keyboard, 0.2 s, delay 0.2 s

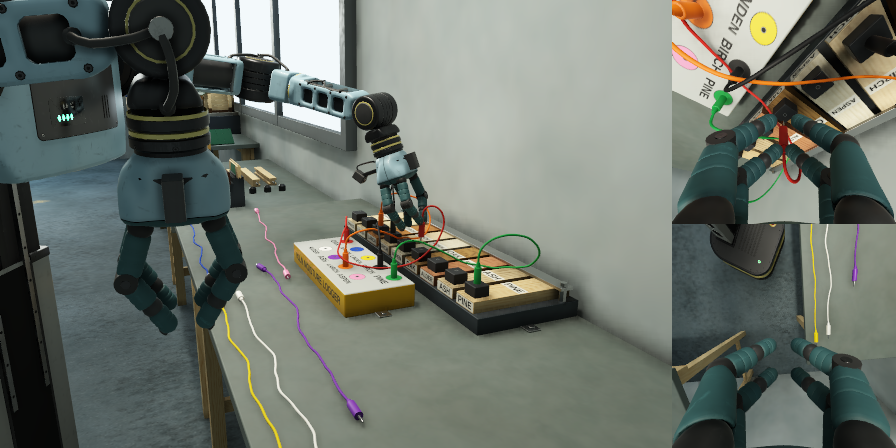R -130 191 441, -3 100 8, 97 0 25, 14, tips 19 -15 131, 19 15 131, -19 15 131, -19 -15 131. L 143 289 1060, 32 93 -19, 50 0 86, 14, tips 19 15 131, 19 -15 131, -19 -9 130, -19 9 131. Base. Camera 419, 0 27 96, 100 2 0

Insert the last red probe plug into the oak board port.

L> d1 f4 x1
